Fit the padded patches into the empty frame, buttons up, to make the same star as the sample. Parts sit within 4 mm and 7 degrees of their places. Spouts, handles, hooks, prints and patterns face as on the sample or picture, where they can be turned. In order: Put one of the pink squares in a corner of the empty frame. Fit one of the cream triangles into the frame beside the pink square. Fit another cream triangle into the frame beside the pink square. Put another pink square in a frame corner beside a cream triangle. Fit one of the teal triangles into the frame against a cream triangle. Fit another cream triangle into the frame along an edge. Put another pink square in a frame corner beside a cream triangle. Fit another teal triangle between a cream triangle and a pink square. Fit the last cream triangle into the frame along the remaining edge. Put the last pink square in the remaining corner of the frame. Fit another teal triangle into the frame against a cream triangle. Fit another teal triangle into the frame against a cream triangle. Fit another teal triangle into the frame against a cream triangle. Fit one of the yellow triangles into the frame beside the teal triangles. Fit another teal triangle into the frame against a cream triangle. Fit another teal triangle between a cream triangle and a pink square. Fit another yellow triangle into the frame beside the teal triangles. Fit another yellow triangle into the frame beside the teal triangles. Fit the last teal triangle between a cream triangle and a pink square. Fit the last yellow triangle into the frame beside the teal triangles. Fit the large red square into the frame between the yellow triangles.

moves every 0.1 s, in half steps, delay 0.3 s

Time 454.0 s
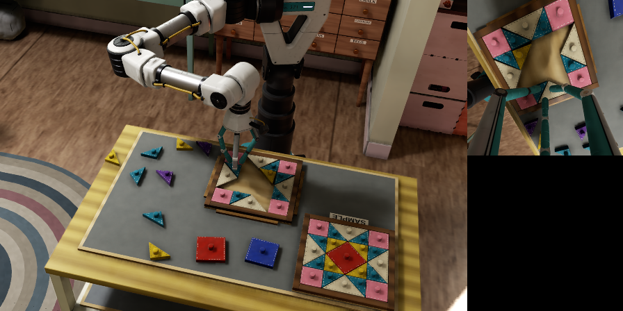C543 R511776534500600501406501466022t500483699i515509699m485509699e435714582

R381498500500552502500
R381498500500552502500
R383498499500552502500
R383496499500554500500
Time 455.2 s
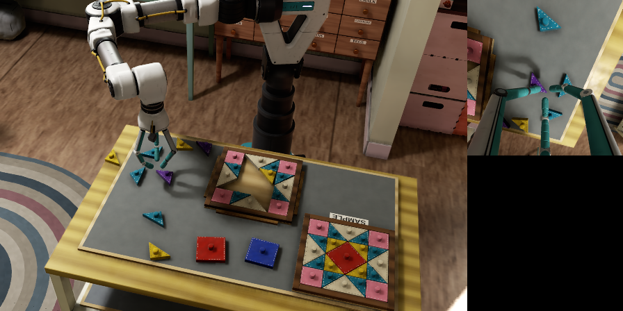C543 R456777533500600500412500547022t500483699i515509699m485509699e418707613

R486532502498540502500
R496522503498528500500
R500514502498516500500
R502508502
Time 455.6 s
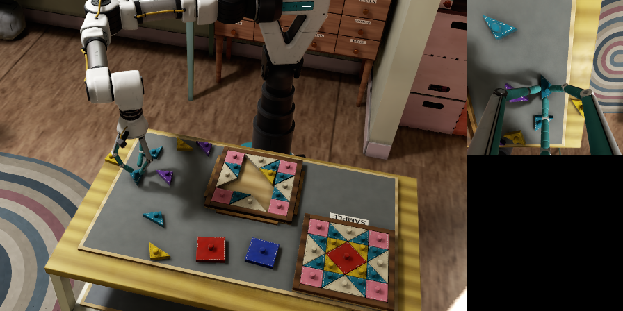C543 R444782533500600501429500571022t500483699i515509699m485509699e417707617

hold
hold
hold
Rt500504500i496498500m503498500
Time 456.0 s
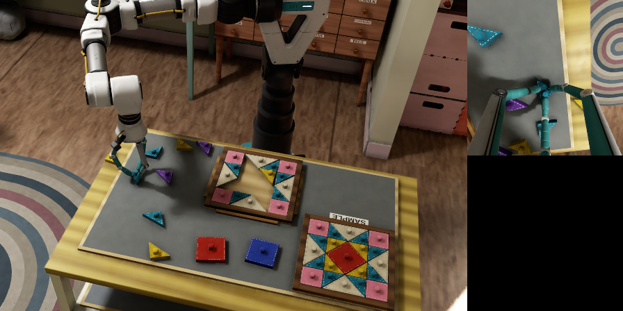C543 R443786533500600500439500579022t500483699i515509699m485509699e417707618

hold
Rt500505500i499500500m503498500
Rt500504500m499500500
Rt500504500
Rt500504500
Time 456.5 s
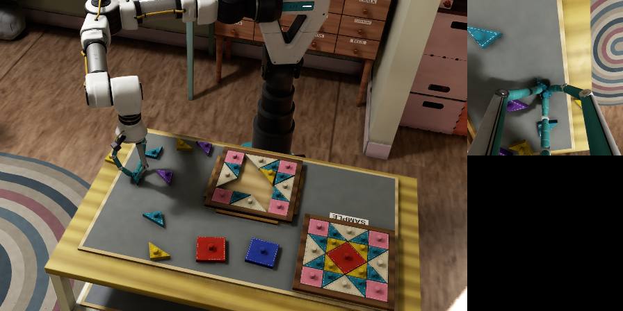C543 R443786532500600500439500579018t500487699i515508700m486508699e417707618

Rt500505500
Rt500503498i493496497m506497498
Rt500507497i486492495m512493496
Rt500512495i480489492m517490493
R503492504i481490493m516491494
R502484502t500510496i490495496m513492495
R506466503500496500500t500507497i494497498m510493496
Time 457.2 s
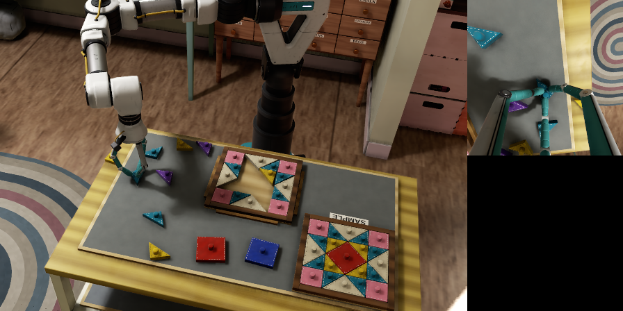C543 R443786532500600500439500579013t500491699i514507699m487507699e417707618

R519450504500486500500m511492496
R545440508500478500500i493497498
R582440511500472500500m510492496
R613450515500468500500
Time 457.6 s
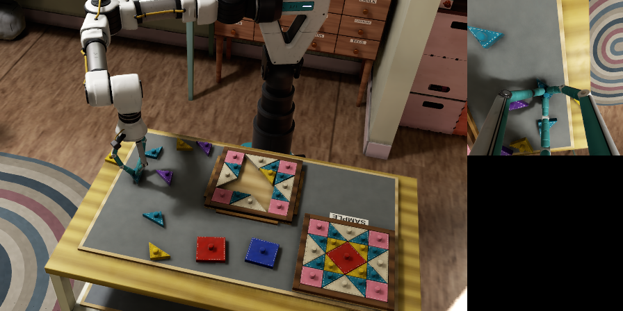C543 R443784533500600500438500579009t500493698i510505698m488508699e417707618

R632466519500468500500
R640480522500468500500e517506447
R644488521500468500500
R644494521502468500500
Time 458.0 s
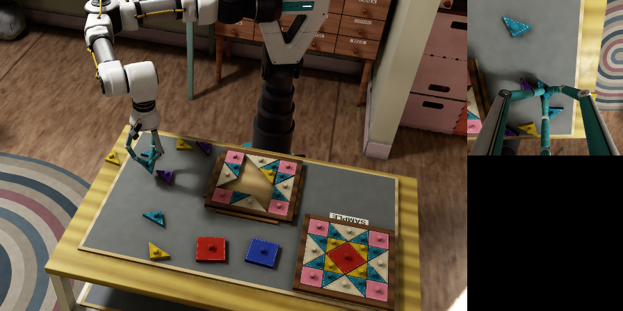C543 R456775534500600500427500568009t500493698i510505698m487507699e418707616

R644496521502468500500t500507498m510491496
R644498521502470500500
R644498521500470500500
R644498521500470498500
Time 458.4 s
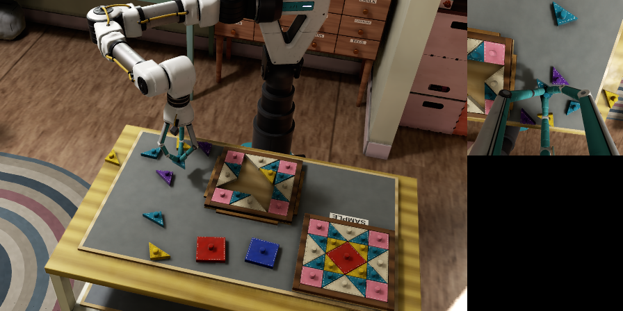C543 R478774537499600500416499555009t500493698i510505698m487507699e421708606

R644500521500468498500e557516412
R642504522500468498500e563516411
R636512520500468498500e567516414
R617518517500468498500
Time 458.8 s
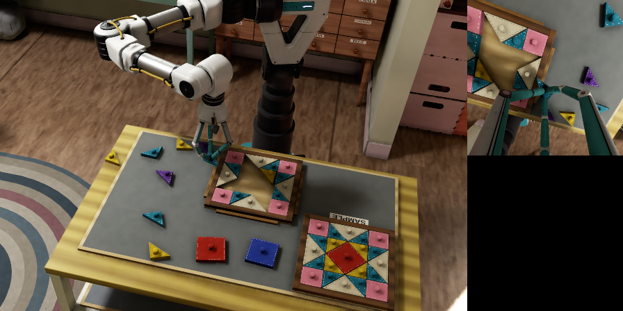C543 R500774540499600500408499540009t500492698i509505698m487507699e428712592

R589524515500468498500
R556522511500474500500
R529520508500482500500
R513514504i494496498m511491496
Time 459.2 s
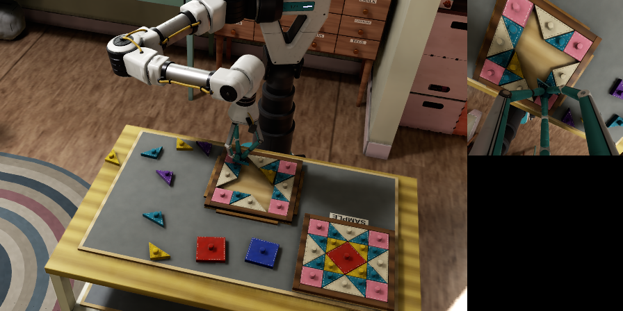C543 R522776543500600500402500521009t500492698i509505698m487507699e441715576

hold
R502502502
hold
hold
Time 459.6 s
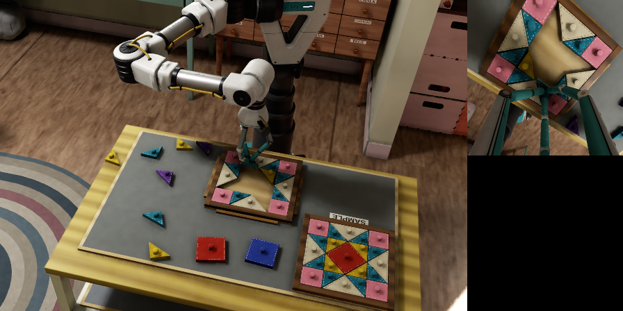C543 R526779544500600500401500513009t500492699i510505698m487506699e443717573

R501508504502498498500t499508497i495497498m511491495
R501516506502496498500
R501522506
R503520508
R503514510500498500500
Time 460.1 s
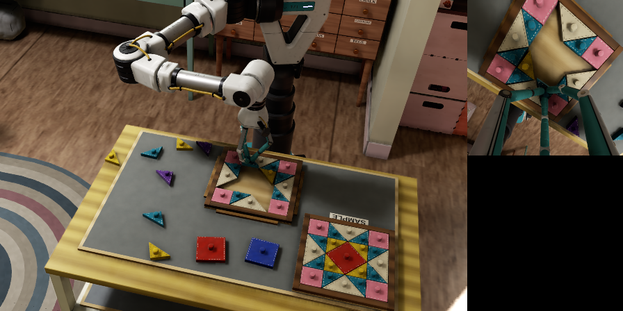C543 R526780544500600500401500513009t500492699i510504698m487506699e443717574

R502508514
R502504512
R501502510
hold
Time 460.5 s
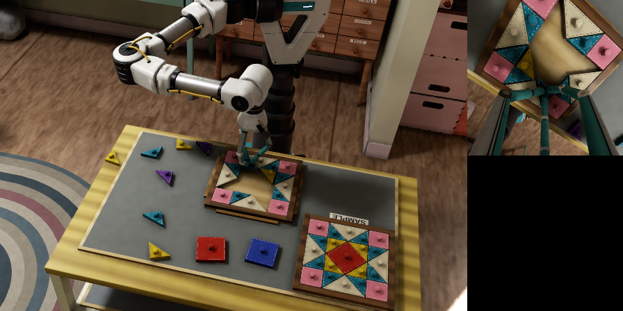C543 R526783545501600501401501511009t500492698i510504698m487506699e443718574

hold
hold
Rt499506498i497498499m508492497
Rt500502499i499499499m503497499
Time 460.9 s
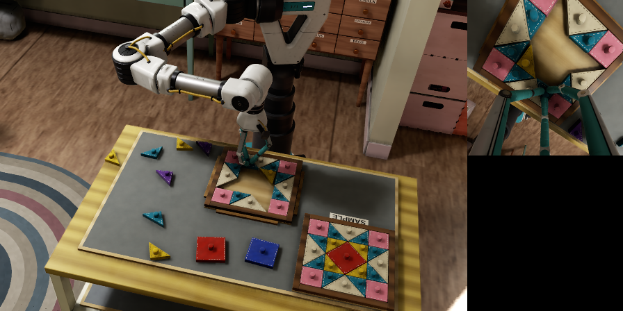C543 R526784546501600501401501511009t500492698i510504698m487506699e442719575

Rt500499500i501500500m499500500
Rt500499500i501501500m499501500
Rt500498500i502501500m499501500
Rt500498500i502502500m498501500
Rt500497500i502501500m498501500
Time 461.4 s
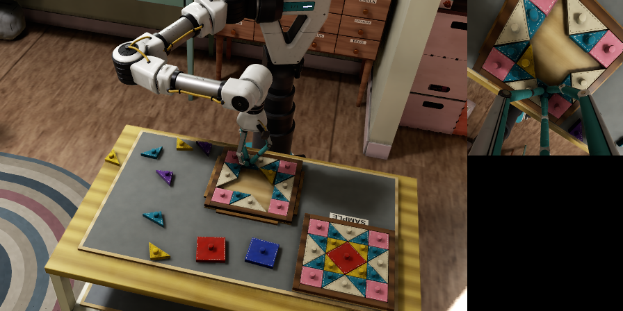C543 R526784546501600501401501511011t500491699i511504698m486507699e442719575

Rt500495500i502501500
Ri502502501m500501500
Rt500496501m502500500
R502496502
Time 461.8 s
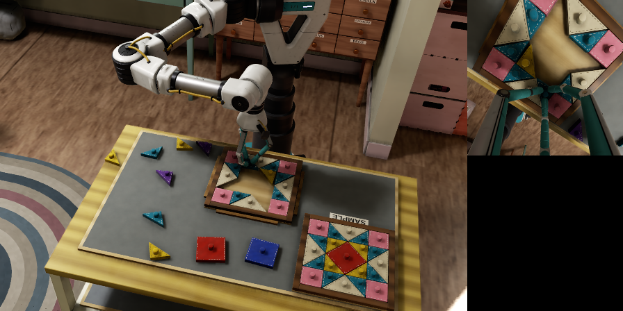C543 R526784546501600501401501511017t500488699i513506698m484508699e442719575

R500486502i501501500m501500500
R496472503500502500500
R471460508500510500500
R441452512500518500500
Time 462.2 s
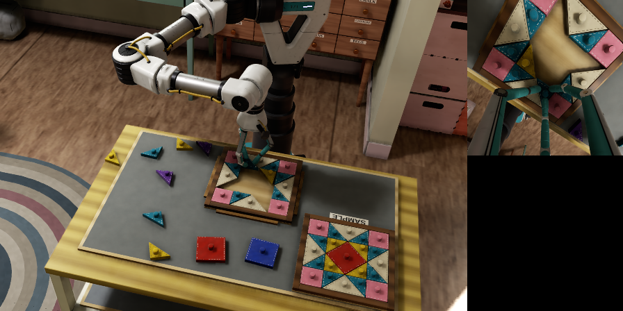C543 R526784546501600501401501511021t500483700i515508699m485509699e442719575

R406458518500524500500
R380468522500528502500
R366480524500530502500
R358488525500530502500
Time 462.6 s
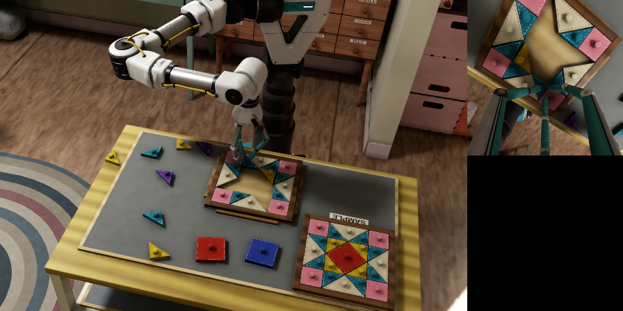C543 R521779547501600501401501516022t500483700i515508699m485509699e439717578

R358492525500530502500
R356496525498530502500
R356498525498530502500
R356500525498530502500
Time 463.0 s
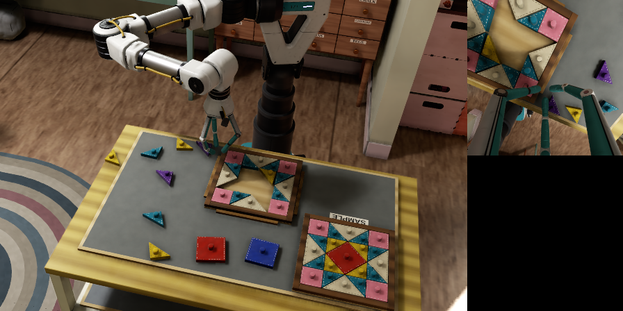C543 R499776550501600501405501532022t500483700i515508699m485509699e427712595

R358504527500530502500
R362512524500530502500
R376528522500530502500
R395542518500528502500e490482578
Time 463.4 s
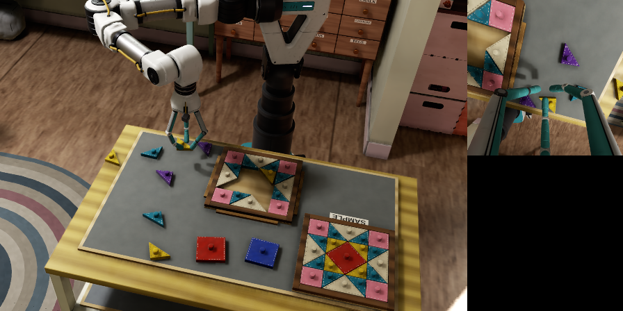C543 R476776553501600500412500547022t500483700i515509699m485509699e417707617

R433546513498524502500
R465542509498520500500
R489530506
R499518504
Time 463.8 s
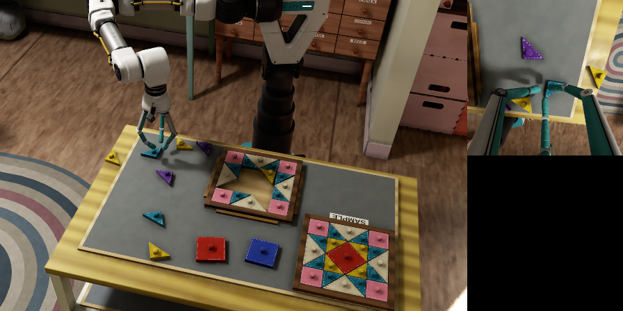C543 R457781557500600501420500561022t500483700i515509699m485509699e415701633

R502508502
hold
hold
hold
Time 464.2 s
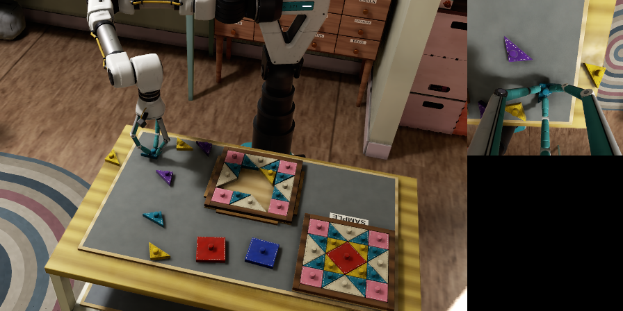C543 R454786557500600500425500566022t500483700i515508699m485509699e414701636

Rt500503500i498499501m502499501
Rt500506500i496498501m504498501
Ri496498500m504497500
Rt500506500i495497500m506496500
Rt500506499i494497499m506496499
Rt500507499i494497499m506497499
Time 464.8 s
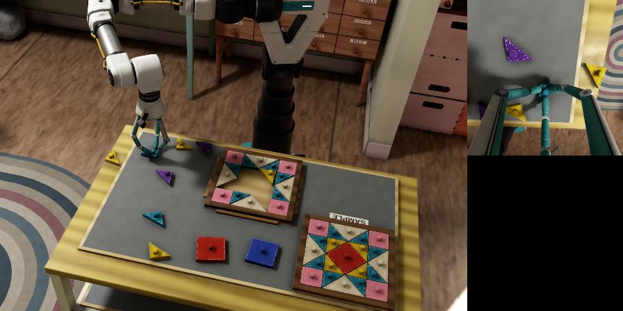C543 R454786557500600500425500566018t500485700i514508700m486508700e414701636

Rt500507499i493496499m507496499
hold
Rt500502499i497497498m503498498
Rt500508497i490493496m511494496
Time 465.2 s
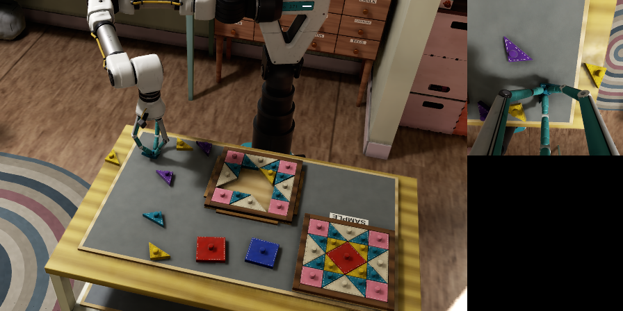C543 R454786557500600500425500566011t500490700i512507700m489506701e414701636

Rt500514495i483489493m517490493
Rt500517494i479487491m522488491
R502498502t500516494m520488491
R502488502
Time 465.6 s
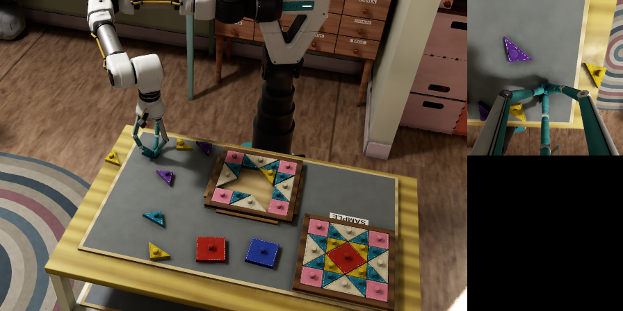C543 R454786557500600500425500566009t500491700i511507700m490506700e414701636

R504474501
R517454494
R536440481500498500500
R570438463
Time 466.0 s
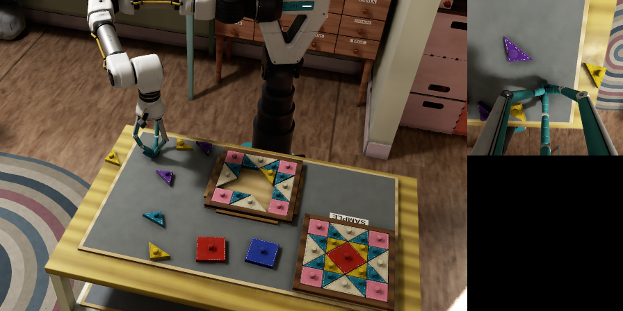C543 R454786557500600500425500566004t500493700i507507700m492505700e414701636

R600446447500496500500
R622462433
R632476428500496500500
R635488426
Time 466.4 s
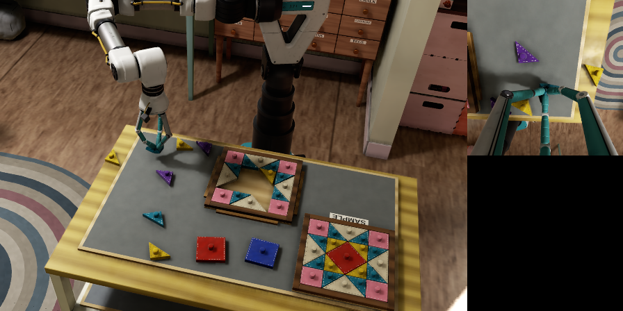C543 R458778554500600500424500566004t500493699i507507700m492504700e415702632

R638494427500496500500
R640496427e566530358
R640500427e577524363
R636506428498496500500
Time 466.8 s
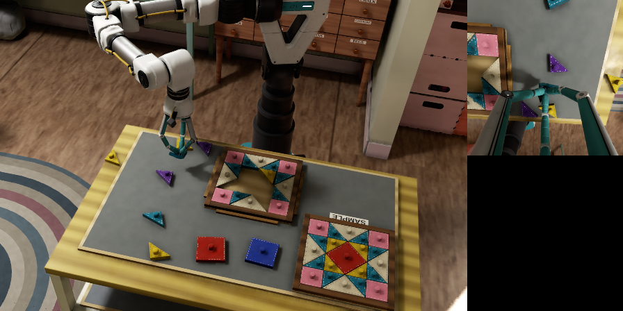C543 R480774542500600500423500564004t500493699i507507700m492504700e422710604

R628512431
R606520444498496500500
R580524461
R546524480
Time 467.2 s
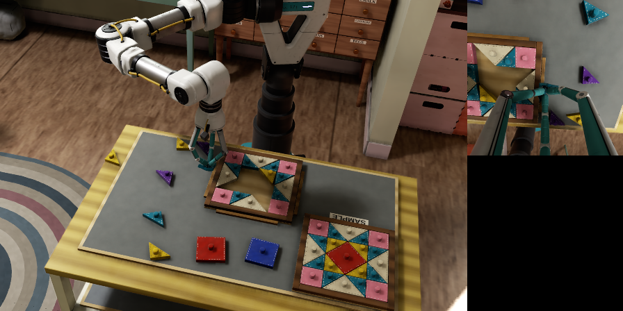C543 R502774530500600500422500562004t500493699i507507700m492504700e435713583

R523520493
R508512499
hold
hold
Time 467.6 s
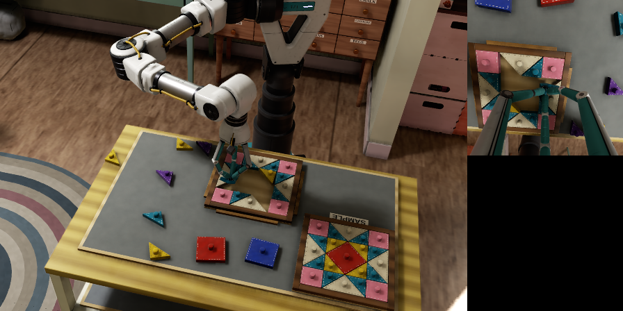C543 R513778524500600500421500561004t500493699i507507700m492504700e442716575

hold
hold
hold
R503508504
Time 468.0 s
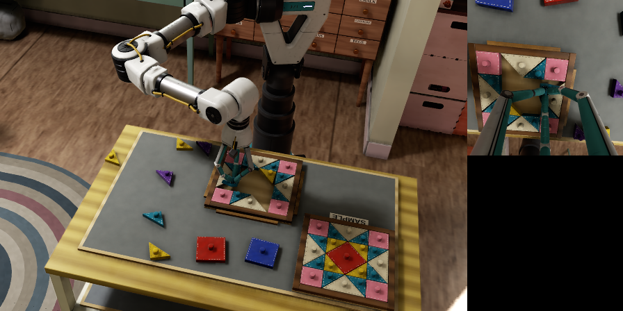C543 R514780523500600500421500561004t500493699i507507700m492504700e442717574

R503516504
R501520504500502500500
R498518502
R492512501
R488506500
R488502500
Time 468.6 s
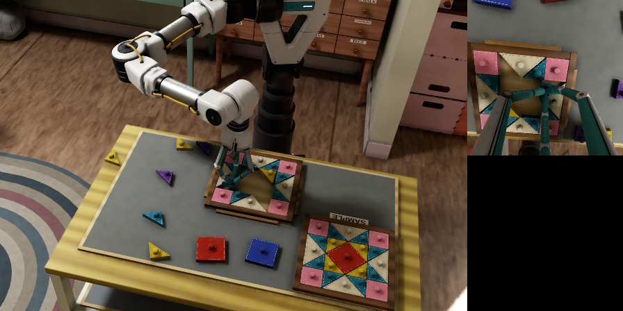C543 R514782523500600500421500562004t500493699i507507700m492504700e442717575

R492500501
hold
hold
hold
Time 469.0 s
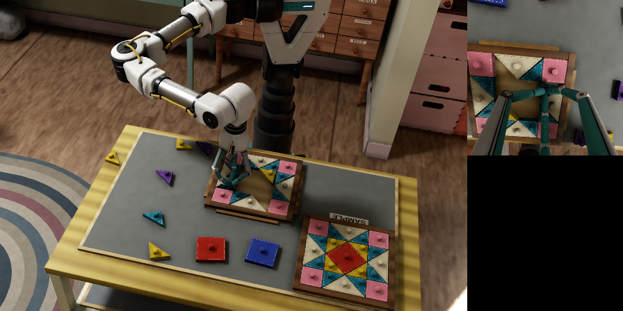C543 R513784523500600500422500562004t500493699i507507700m492504700e441718576

Rt500513495i485489493m517490492
Rt500503497i494494496m508496495
Rt500493500i504500499m497502499
Rt500490501i508502500m493505500
Rt500491500i508503500m493505500
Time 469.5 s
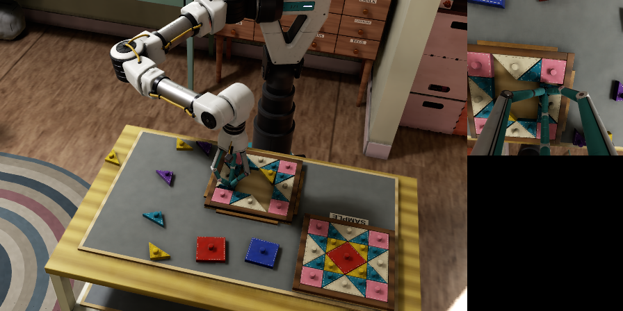C543 R512784523500600500422500562004t500493699i507507700m492504700e441718576

Rt500494500m495503500
Rt500499500i502501500m499501500
Ri500499500
R500490502t500502500i499499500
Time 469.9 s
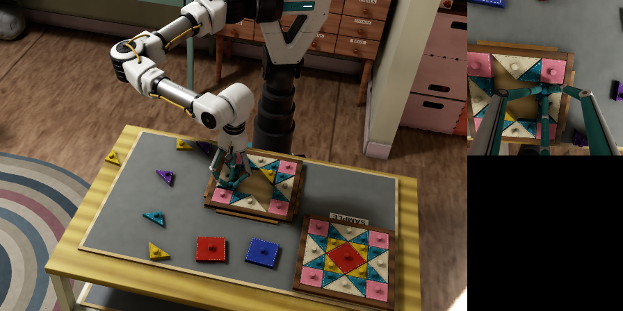C543 R512784523500600500422500562020t500483700i514508699m486508700e441718576

R500478502
R485466508500498500500
R460456515500494500500
R427458528500490500500
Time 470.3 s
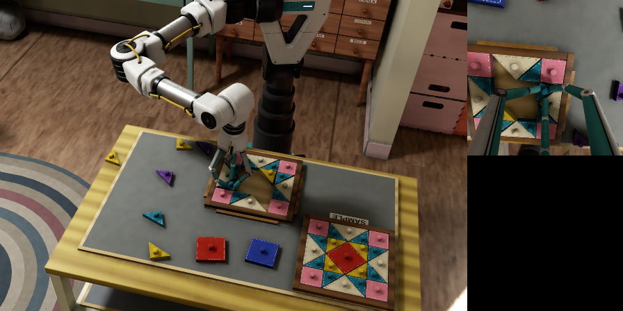C543 R512784523500600500422500562023t500482700i516509699m485509700e441718576

R396464536500488500500
R377476544500486500500
R367484548500486500500
R363492548500486502500
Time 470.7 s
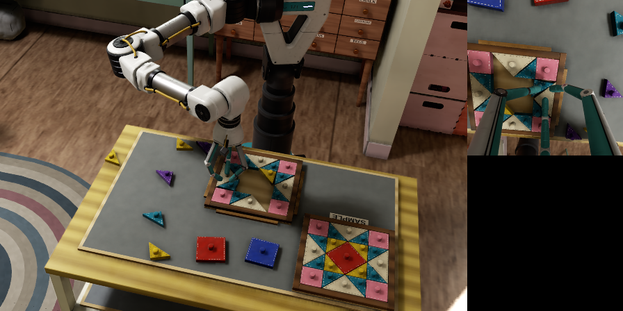C543 R507778525500600500420500560022t500483699i515508699m485509700e437715580

R363494548500488502500
R363496546500488502500
R361496547500488500500
R361496549500486500500
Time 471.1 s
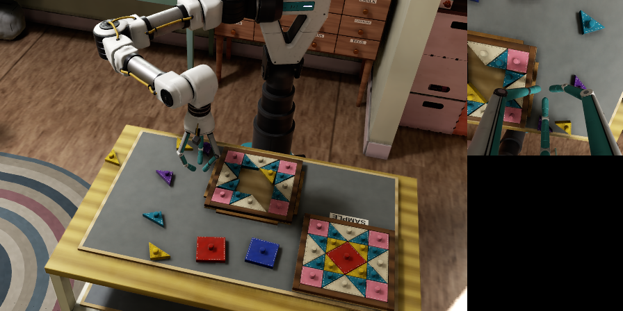C543 R487776531501600500416501554022t500483699i515508699m485509700e426712596

R363498548500486500500
R363498548500486502500
R363500548500486502500
R363504548500486502500e487478588
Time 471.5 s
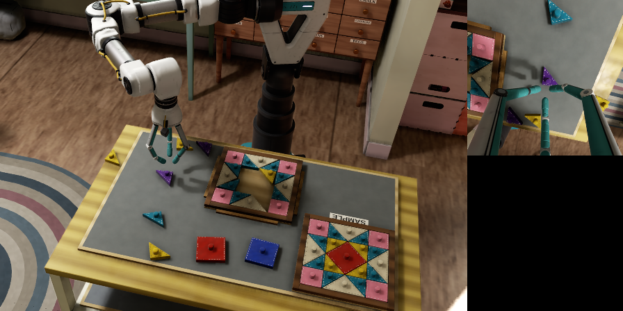C543 R465776538501600500412501548022t500483699i515508699m485509700e418707615

R363514548500488502500e493482582
R377530544500488500500e496486565
R398548536500488500500
R427556528500488502500
